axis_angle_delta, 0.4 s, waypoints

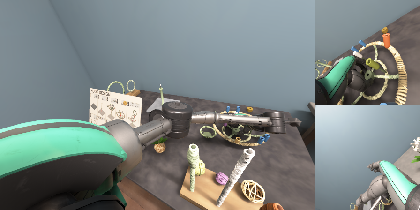R 471 -223 535, 12 99 4, 99 -12 -5, 96, tips 15 -12 123, 21 106 124, 4 106 125, -13 107 122, -28 104 102. L 669 134 20, 1 16 -99, -68 -72 -12, 22, tips 15 -30 124, 25 -66 125, 6 -68 124, -10 -40 61, -21 -40 55. Base. Head 48 28. Camera 152 68 521, 48 66 -57, 73 -67 -15

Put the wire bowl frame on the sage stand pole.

right position: 0.0 0.0 0.0
left position: 0.1 0.3 1.8; rotation: -0.54 0.58 -0.60 0.6; gripper: 0.8; thumb: 0.3 -2.8 -1.0; index: -0.3 1.6 -0.5; middle: -0.1 1.5 -0.5; ring: 0.0 0.0 -0.3; little: 0.0 -0.1 -0.3
base: 0.0 0.0 0.0
head: -0.1 0.0
